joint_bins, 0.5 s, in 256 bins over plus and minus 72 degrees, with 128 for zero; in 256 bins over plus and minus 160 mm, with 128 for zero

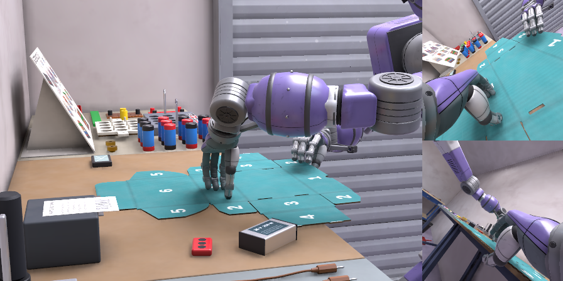R joints 19 53 -21 132 136 -9 -96, 404 -67 833, 49 65 -58, 35 47 81, 50, tips 15 14 124, 21 79 126, 4 79 125, -12 80 122. L joints 114 20 -77 48 111 -75 -67, 639 58 837, 0 -1 -100, 0 100 -1, 45, tips 15 -16 124, 21 -76 125, 4 -77 125, -12 -77 122. Torso joints 312. Base. Camera 945 1240 1197, -22 -95 -21, -97 23 -1

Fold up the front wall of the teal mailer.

129 128 128 127 128 128 128 132 128 128 128 128 128 128 128 128 128 128 128 128 128 128 128 128 128 128 128 121 128 127 128 129 128 128 128 128 128 128 128 128 128 128 128 128
